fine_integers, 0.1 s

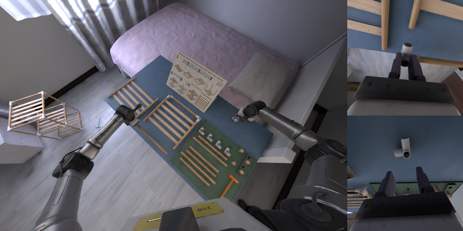R 406 -519 103, 0 1 -100, -69 -73 0, 50. L 513 219 88, -2 -1 -100, -78 -62 2, 20. Base. Camera 215 -10 876, 36 -6 -93, -17 -98 0
40559,-51875,10337,-29154,11576,53,5031,51336,21854,8838,28147,-13618,-210,1964,0,0,0

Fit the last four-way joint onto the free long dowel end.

41005,-53365,8537,-28972,12243,24,5031,51305,21856,8850,28135,-13608,-231,0,8,-11,0
